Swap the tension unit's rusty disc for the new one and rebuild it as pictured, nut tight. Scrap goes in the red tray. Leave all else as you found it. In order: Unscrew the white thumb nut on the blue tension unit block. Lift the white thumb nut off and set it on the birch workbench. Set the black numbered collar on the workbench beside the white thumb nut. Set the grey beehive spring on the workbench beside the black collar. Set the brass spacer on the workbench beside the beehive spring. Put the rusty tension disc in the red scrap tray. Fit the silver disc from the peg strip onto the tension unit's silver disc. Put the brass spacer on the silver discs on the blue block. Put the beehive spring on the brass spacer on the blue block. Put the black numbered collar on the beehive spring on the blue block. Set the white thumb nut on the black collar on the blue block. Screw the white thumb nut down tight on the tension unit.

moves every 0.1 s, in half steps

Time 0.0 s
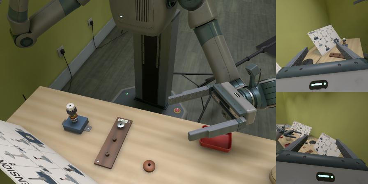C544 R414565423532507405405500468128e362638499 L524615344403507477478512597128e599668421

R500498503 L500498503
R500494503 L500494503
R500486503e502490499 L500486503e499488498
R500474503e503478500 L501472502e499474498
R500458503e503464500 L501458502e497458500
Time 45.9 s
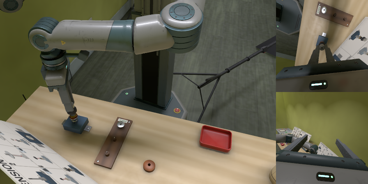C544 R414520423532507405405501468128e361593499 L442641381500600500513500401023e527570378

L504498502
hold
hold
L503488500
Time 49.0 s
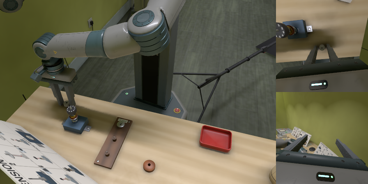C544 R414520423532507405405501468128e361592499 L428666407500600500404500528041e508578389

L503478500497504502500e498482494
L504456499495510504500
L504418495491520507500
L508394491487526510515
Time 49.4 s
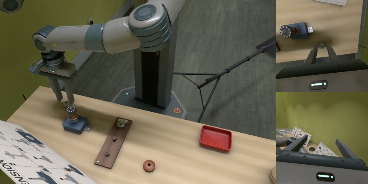C544 R414520423532507405405501468128e361592499 L428658407497600497406499534042e509573387

L513376477483534511500
L521378466481538512500
L533396444481540512500
L542422427481540512500
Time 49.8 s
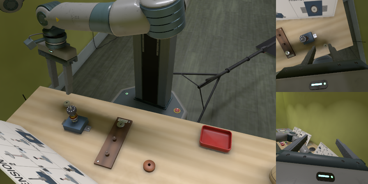C544 R414520423532507405405501468128e361593499 L431639400489599487416497554056e516560380

L552458407481540512500
L557488398480540513500e603476466
L553518408481536512500
L540538431485532509500
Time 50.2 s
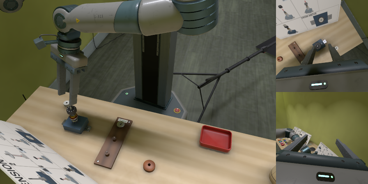C544 R414520423532507405405500468128e361593499 L440638384478595480430499572056e533555374

L523548462489520506500
L512548483
L505534496
hold
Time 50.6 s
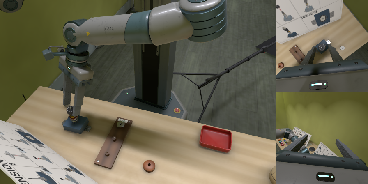C544 R414520423532507405405501468128e361593499 L441645381475594478435500576056e538559374

hold
hold
hold
L501498502500500500466
hold
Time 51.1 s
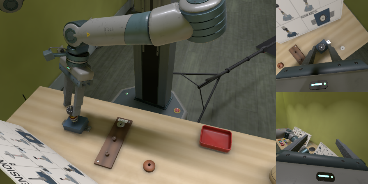C544 R414520423532507405405500468128e361593499 L442646381475594478435500576036e538560374

hold
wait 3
L503488500
L503478500
L503462500
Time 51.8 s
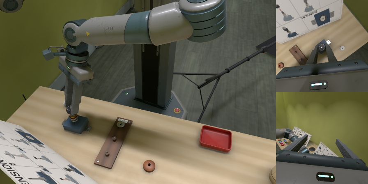C544 R414520423532507405405501468128e361593499 L441644381475594478435500576032e538559374

L502454506
L501448524500504500500
L502454552500506500500
L502474582500508500500
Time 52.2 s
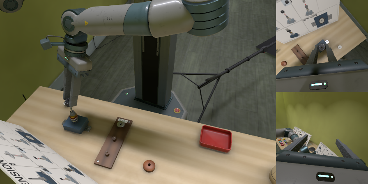C544 R414520423532507405405501468128e361593499 L441638382475594478436500577032e538554373

L503502599500508500500
L503544592500510500500
L502580572500510500500
L503608546502510499500
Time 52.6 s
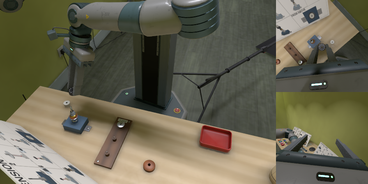C544 R414520423532507405405501468128e361593499 L441641398474594480440501580032e533559374

L504616528501508502500
L502608516501508502500
L505594509
L502568506
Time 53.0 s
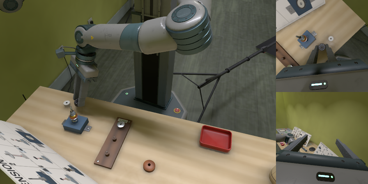C544 R414520423532507405405501468128e361592499 L441660402473594482444500583032e532571377

L502548503500502500500
L503524500
hold
L503504500
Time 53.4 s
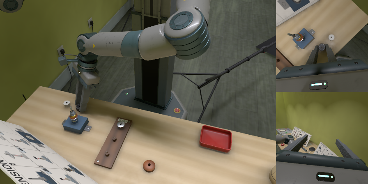C544 R414520423532507405405500468128e361593499 L441666402473594482445500583032e532575379

hold
hold
L503504500500500500518
hold
hold
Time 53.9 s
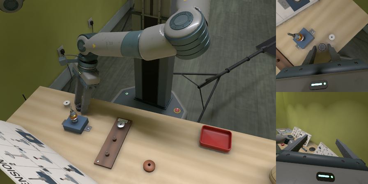C544 R414520423532507405405501468128e361593499 L442666402473594481445500583050e532575379

hold
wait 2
L501486502
L502466499500498500500
L500432497500496500500
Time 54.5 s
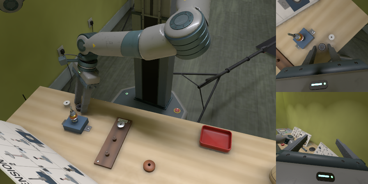C544 R414520423532507405405501468128e361593499 L441665402473594482445500583050e532574378

L502406493500494500492
L503390490500494500500
L503384480500492500500
L501390462500492500500
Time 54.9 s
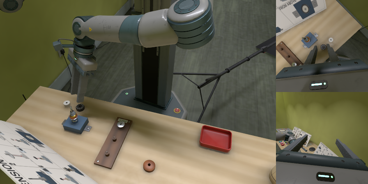C544 R414520423532507405405500468128e361593499 L441648401473594481442500581042e533564375

L501404439500490500500
L501442416500492500500
L503484402500492500500
L504526416500492500500
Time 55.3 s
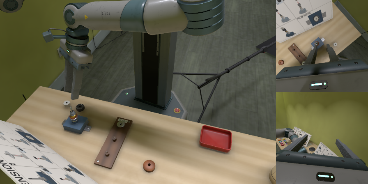C544 R414520423532507405405501468128e361593499 L441637388474594479438500578042e537555373

L504550439500492500500
L504558472
L501550489
L502538499
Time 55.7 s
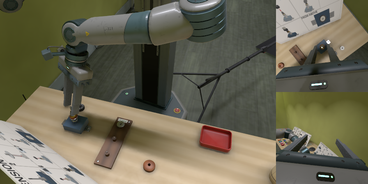C544 R414520423532507405405501468128e361592499 L441645380475595479435500576042e538560374

L501530502
L503520500
hold
hold
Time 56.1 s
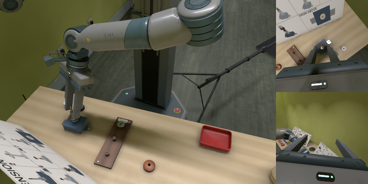C544 R414520423532507405405500468128e361592499 L441650380475595479435500576042e537563374

hold
L502498503
hold
L502498503500500500466
hold
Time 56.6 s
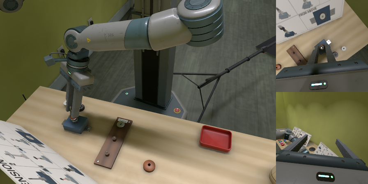C544 R414520423532507405405501468128e361593499 L441650380475594479435500576028e537563374

hold
L503498500
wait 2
L503480500
L501462502
L501440502
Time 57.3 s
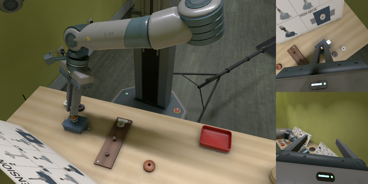C544 R414520423532507405405501468128e361593499 L441647380475594479435500576017e538561374

L505430504
L517432519
L535444539500502500500
L555472564
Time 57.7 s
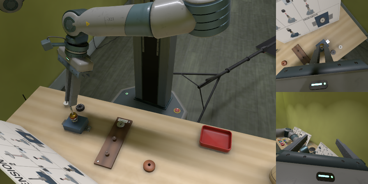C544 R414520423532507405405501468128e361593499 L443637383475594478435500576017e540555373

L567502577502502499500
L562544571502502499500
L550580555502502499500
L534608537
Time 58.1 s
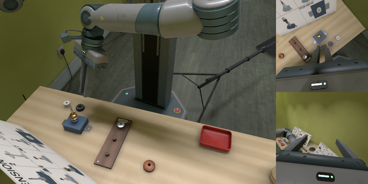C544 R414520423532507405405500468128e361593499 L452639393475594479436500577017e545559373

L521616524500502500500
L511608514
L506594508
L504568505
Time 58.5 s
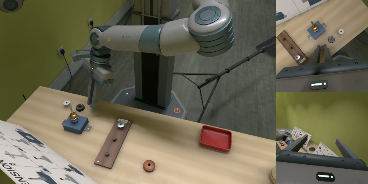C544 R414520423532507405405501468128e361593499 L455658397475595479437500578017e545571375

L504546502
L503522500
hold
hold
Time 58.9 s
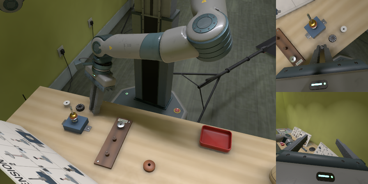C544 R414520423532507405405500468128e361593499 L455666397475595479437500578017e545575376

hold
L501500502500500500519
hold
hold
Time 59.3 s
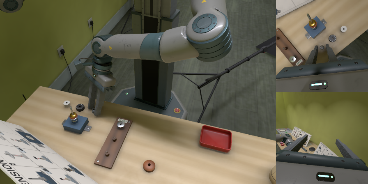C544 R414520423532507405405501468128e361593499 L455666397475595479437500578036e545575376

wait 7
L501484502
L500464500
L499432498
L498408494500500500509
